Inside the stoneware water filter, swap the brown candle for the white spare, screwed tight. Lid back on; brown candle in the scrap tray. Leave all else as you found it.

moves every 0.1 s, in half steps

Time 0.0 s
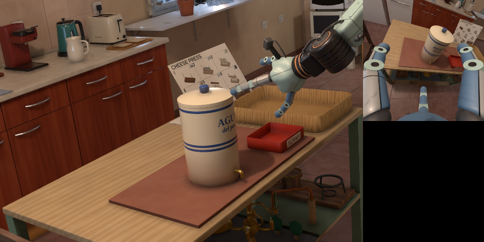C519 R538606599442546568581518556142t500418647i571541647m429541647e644534583

hold
B504500500
B514500500
B527500499
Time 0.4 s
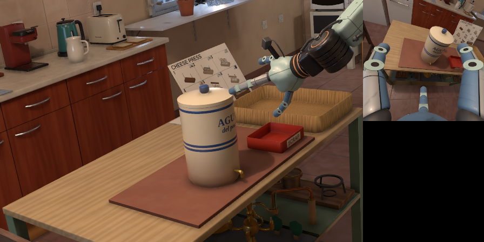C519 R536606601442545568580518557142t500418647i571541647m429541647e642534585

B539499499
B550499498
B557499498
B561499498
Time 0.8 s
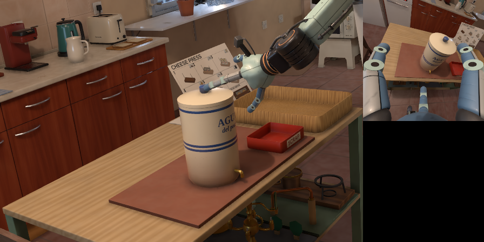C519 R519606618443546568581518556142t500418647i571541647m429541647e628534599

B563499499
B560499499
B555500498
B546500498
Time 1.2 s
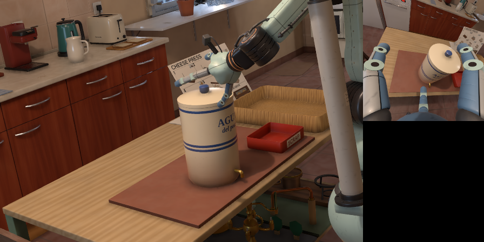C519 R501606637443546568581518556142t500418647i571541647m429541647e609534618

B537500499
B524499500
B511499500
hold
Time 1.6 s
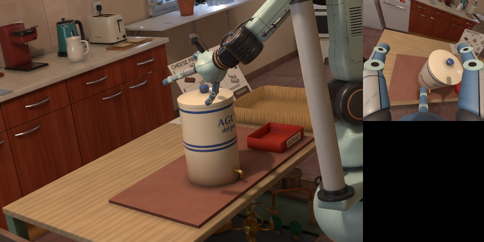C519 R495606643443546568581518556142t500418647i571541647m429541647e601534626

hold
hold
hold
hold
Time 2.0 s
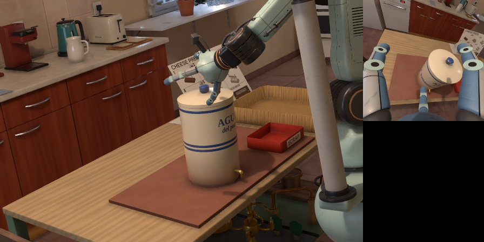C519 R495606643443546568581518556142t500418647i571541647m429541647e602534626

hold
hold
R501500504490508508500t500509500i492495500m508495500
R501498508480518516500t500512500i490494500m510494500
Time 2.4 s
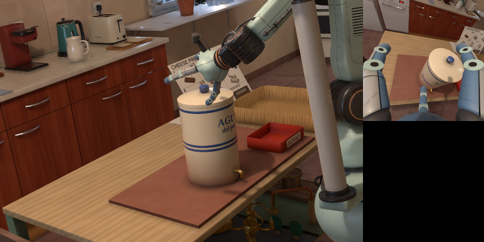C519 R495606643444546568582522553142t500420647i569540647m431540647e602534626

R503496514469530527500t500511500i490495500m510495500
R505498518458542535500t500508499i491495499m509495499
R508498521452550542500t500506500i491495500m509495500
R506496521452554544500t500505500i491494500m509494500
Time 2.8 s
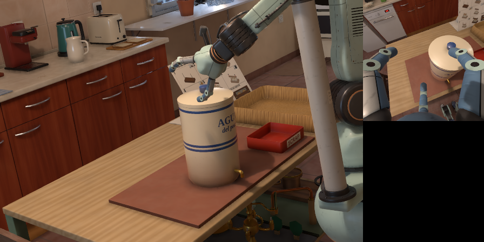C519 R497606647453555569581557510112t500434647i555532647m445532647e602534625

R507496523451556546500t500506500i490494500m510494500
R507498523453558546500t500507500i490494500m510494500
R509498522455560545500t500508500i490495500m510495500
R506498521456560542500t500508500i490494500m510494500
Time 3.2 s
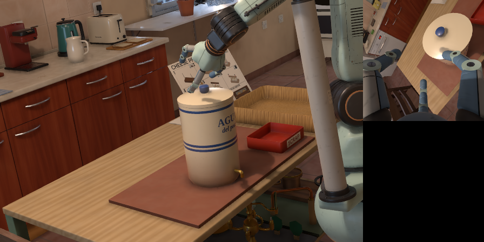C519 R499606652463565566550574456090t500442647i544525647m456525647e602533624

R506498521457562544500t500508500i490494500m510494500
R506500521459564544500t500508500i490494500m510494500
R506500521461564543500t500509500i489494500m511494500
R505500524463566542500t500511500i494497500m506497500
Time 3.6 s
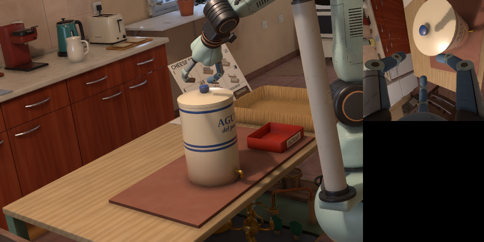C519 R500606657471574561495562422065t500452647i532518647m468518647e601533622

R507500523464568541500t500512500i495497500m505497500
R507500523466568539500t500512500i497498500m503498500
R507500523466570539500t500502499i496497499m504498499
R507502523466570541500t500510497i485491495m515491495
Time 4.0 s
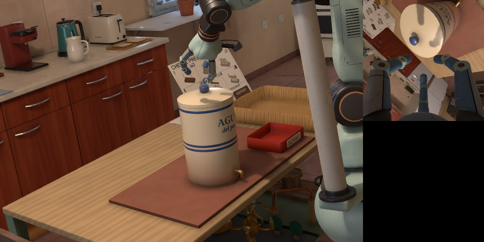C519 R502606661478582553439531427051t500463646i528516647m472516646e600533621

R509502522467570538500t500503499i496498499m504498499
R509502522469572537500t500513497i488493495m512493495
R507504523469574536500t500501501i507504502m493504502
R507504523469574536500t500499502
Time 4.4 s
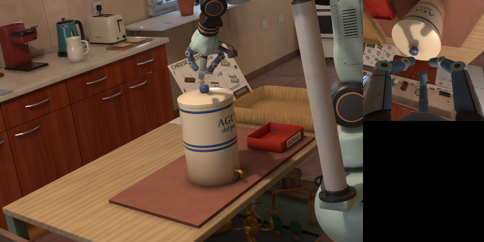C519 R503607666481588544405495468035t500472645i521512644m479512644e598533620

R509504522470576533500
R509504522472574532500t500498501
R507504523472576532500
R507504523471576530500
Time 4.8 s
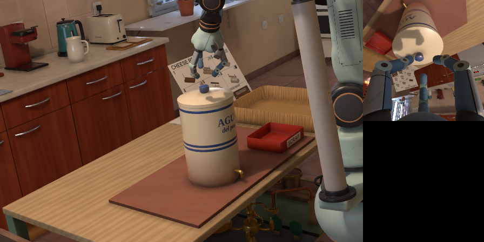C519 R505608671481592534408471528047t500468647i527515646m473516646e596533619

R509504522470578528500
R509506522472578528500
R509508522471578526500
R509506522471576524500
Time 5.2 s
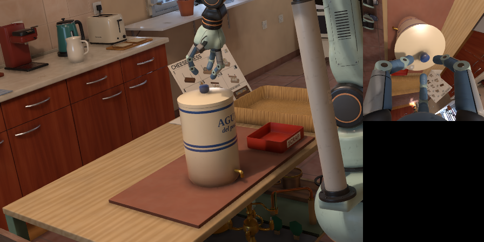C519 R507609675480595524448469580047t500468647i527515646m473516646e594533619

R507506523471574524500
R508506521474570521500
R506506517479558517500
R505504513483544513500
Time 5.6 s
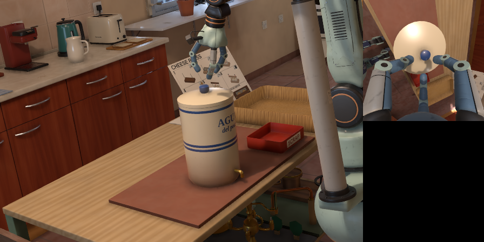C519 R508610679477596518492480598047t500468647i527515646m473516646e592533619

R503504507490528508500
R501502504495516504500
hold
hold
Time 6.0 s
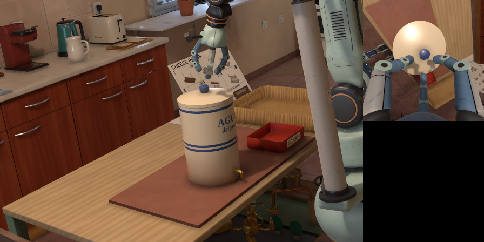C519 R508611680475596516507485599047t500468647i527515646m473516646e592533619

R500500500500500500500
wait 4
R495522504
R489544506
R486556509
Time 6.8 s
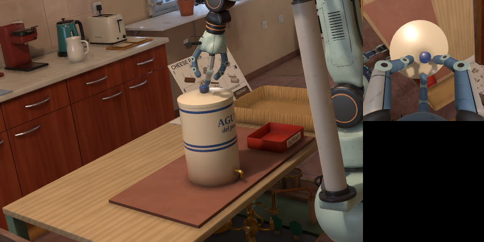C519 R507617681475596516507485599047t500468647i527515646m473516646e590533621

R485554510
R488546507
R491532505
R497516503
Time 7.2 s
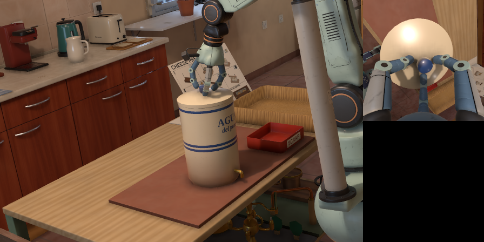C519 R505625683476596516507485599046t500468647i527515646m474515645e585534624

R498510501t500505500i496498500m502499501
hold
hold
Rt500505500i501500500m501498502
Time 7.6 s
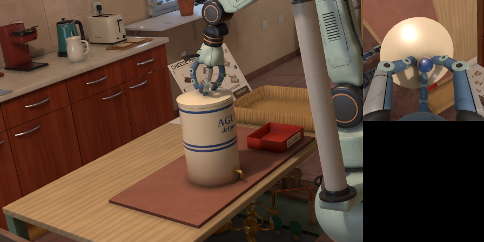C519 R505625683476596516507485599041t500473646i525514647m476515645e585534624

Rt500505500
hold
Rt500505500m502498501
Rt500505500
Rt500499500
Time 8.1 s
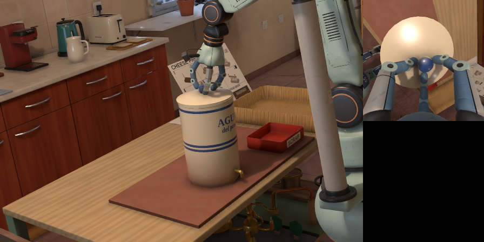C519 R505625683476596517507485599037t500478647i527515647m478515645e585534624

Rm501497501
Rt500498500m501497501
hold
Rt500505498i494497498m502498499
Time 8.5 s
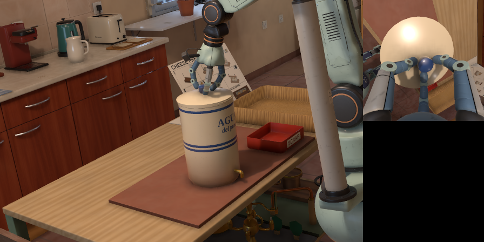C519 R505625683476596516507485599035t500477647i527515647m480513645e585534624

Rt500513495i484491494m511492495
Rt500520491i475486488m520487489
Rt500520490i475485486m520488488
Rt500518491i476484486m516490490
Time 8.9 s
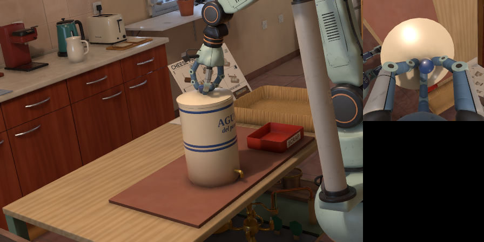C519 R504626682475596516507485599026t500481645i523515646m486509643e585534625

hold
Rm516491491
Ri477483487
hold
R501502502
R501496502500500500500
R498488501
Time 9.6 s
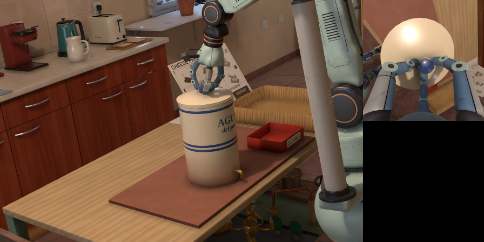C519 R504626682475596516507486599026t500481645i523514646m486509643e585534625

R498476501i477482486m516492490
R500466500
R500458500
R501454497
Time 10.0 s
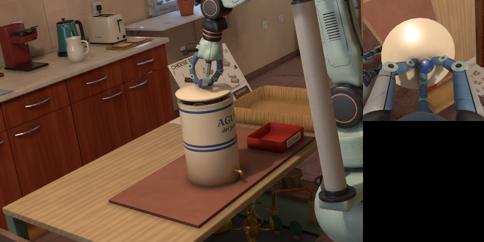C519 R504620683476596516507486599026t500481645i523514646m486508643e586534624

R494450485499496498500
R483456468498488494500
R467474442499478496500
R454492419500468500500i478482486m517493490
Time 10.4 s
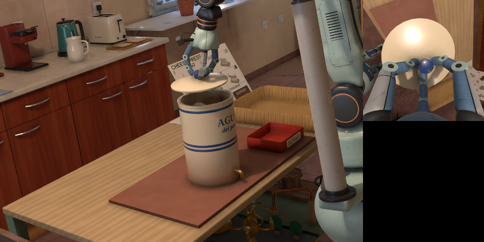C519 R500612675477596513497486599026t500481645i523514646m486508643e587534623

R452500407498464501500
R451502405498464501500
R449504406498464501500
R450506408498464501500
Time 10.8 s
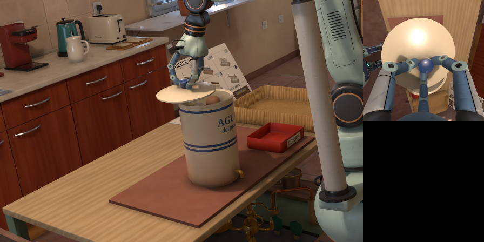C519 R490613655474597506471487595026t500481645i524513646m486508643e586534623

R453522409498466501500
R458542418499470503500
R470572443501478502500i478481486
R484594470500488500500
